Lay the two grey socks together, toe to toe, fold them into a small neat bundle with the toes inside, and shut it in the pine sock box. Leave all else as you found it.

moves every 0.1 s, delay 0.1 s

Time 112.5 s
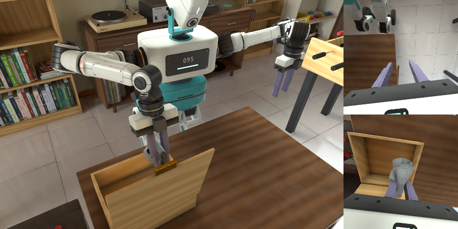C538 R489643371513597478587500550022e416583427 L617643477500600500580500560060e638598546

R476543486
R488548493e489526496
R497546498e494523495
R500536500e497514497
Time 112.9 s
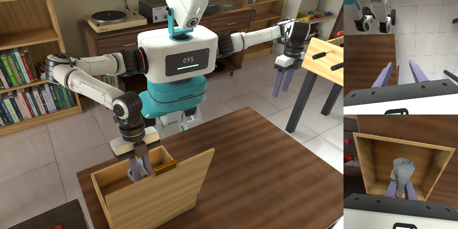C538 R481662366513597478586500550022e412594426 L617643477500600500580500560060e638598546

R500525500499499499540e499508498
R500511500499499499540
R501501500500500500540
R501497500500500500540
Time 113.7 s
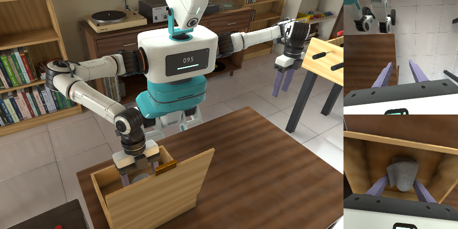C538 R481670366513597477586500551104e411595425 L617643477500600500580500560060e638598546

hold
hold
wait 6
R500498500
R500491500
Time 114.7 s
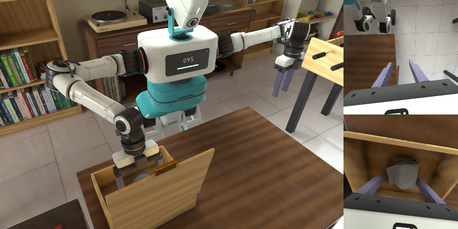C538 R481670366513597477586500551115e411595425 L617643477500600500580500560060e638598546

R500482501
R499469502
R499458502499500499500
R500451501494500496500
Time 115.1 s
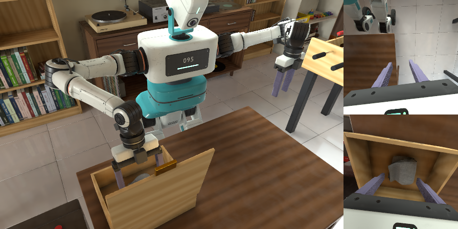C538 R480659367514596477586500551115e410592427 L617643477500600500580500560060e638598546

R500448500489500494500e483491517
R500446500487500493500
R500445499487500493491
R501446497488500493500 L500500500
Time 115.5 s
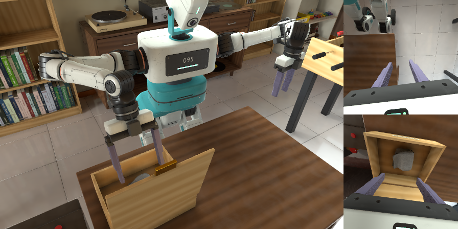C538 R480636367523590462586500551115e403590434 L617643477500600500580500560060e638598546

R503446494488500493484
R507446489487500493500e498491507
R510448483487500493492e502489504
R514452476487500493500e507489499
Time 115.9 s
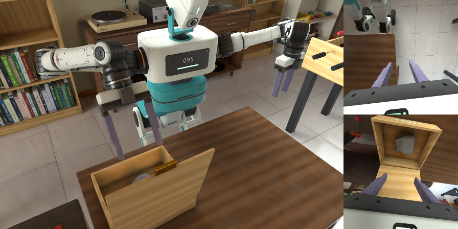C538 R482612363532578446586500551091e402586437 L617643477500600500580500560060e638598546

R517457469487500493493
R520465464487500493500
R521475462488500493496
R518484468492500495500
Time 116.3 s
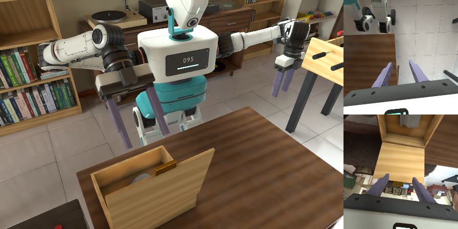C538 R490594350540562433586500551079e408583433 L617643477500600500580500560060e638598546

R513492477496500498500
R507497488
R502499496
hold
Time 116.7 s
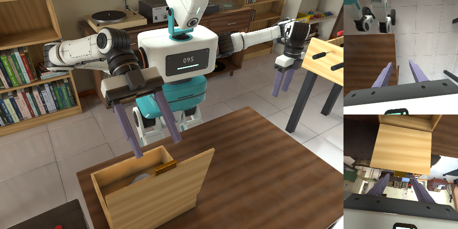C538 R495591341542558430586500551079e412581431 L617643477500600500580500560060e638598546

hold
R505508491500500500492
R510514482500500500487e511499493
R511516480
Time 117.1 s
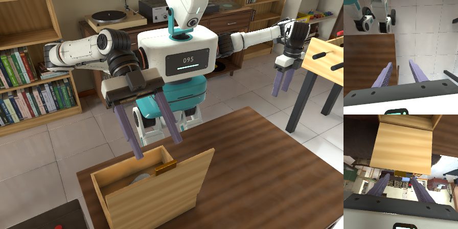C538 R496592340542557429586500551079e413582430 L617643477500600500580500560060e638598546

R508513484
R504507491
R501502497
hold
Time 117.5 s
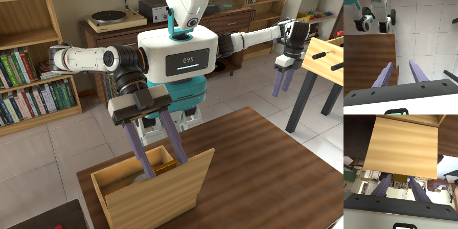C538 R500598333542558430586500551066e418582427 L617643477500600500580500560060e638598546

R500499500500500500481
R500500500
hold
hold
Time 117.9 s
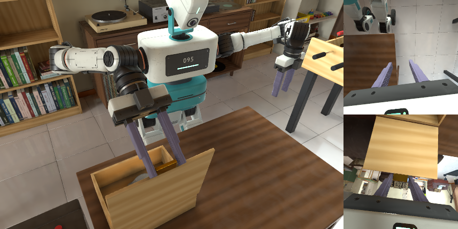C538 R500597333542557429586500551050e418582427 L617643477500600500580500560060e638598546

R500500501
R497499506501500500500
R493498513502500501500
R488498521504500502500
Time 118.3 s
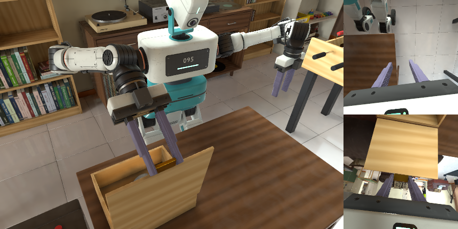C538 R498597336541558430586500551050e416582428 L617643477500600500580500560060e638598546

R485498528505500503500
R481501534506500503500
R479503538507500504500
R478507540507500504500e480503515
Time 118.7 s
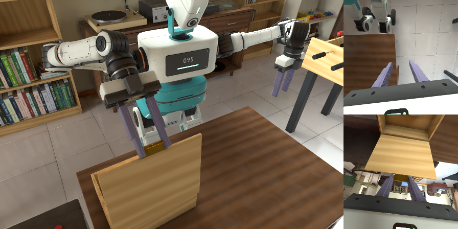C538 R490597350538566435586500551050e408583433 L617643477500600500580500560060e638598546

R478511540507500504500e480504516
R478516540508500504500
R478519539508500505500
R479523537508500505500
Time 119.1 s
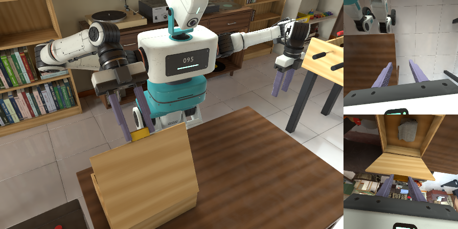C538 R481603365535573441586500551050e401586438 L617643477500600500580500560060e638598546

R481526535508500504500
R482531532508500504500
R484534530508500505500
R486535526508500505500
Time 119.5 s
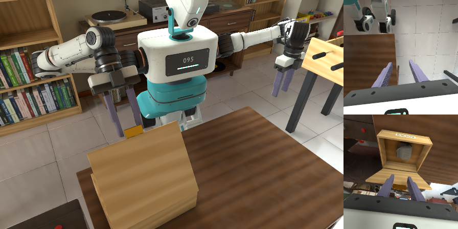C538 R472617381529582451586500551047e392596444 L617643477500600500580500560060e638598546

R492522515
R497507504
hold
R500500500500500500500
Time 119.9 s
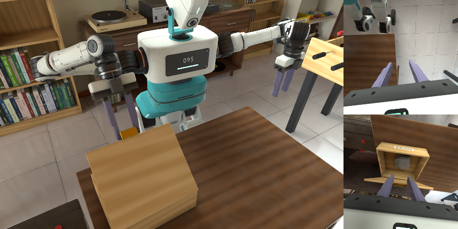C538 R469623385527585454586500551047e390599445 L617643477500600500580500560060e638598546

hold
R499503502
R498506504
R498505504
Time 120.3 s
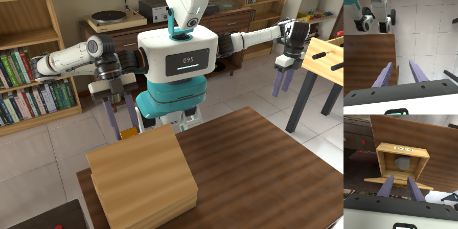C538 R469624386527585454586500551047e389600446 L617643477500600500580500560060e638598546

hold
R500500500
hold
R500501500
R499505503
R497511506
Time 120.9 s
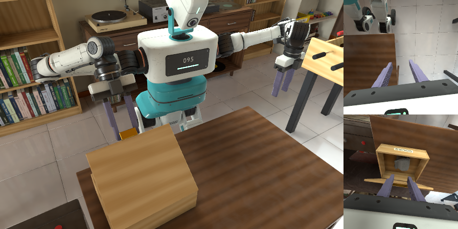C538 R468625387527585454586500551047e389601446 L617643477500600500580500560060e638598546

R494518509
R493523511501500501500
R493527512
R494530511
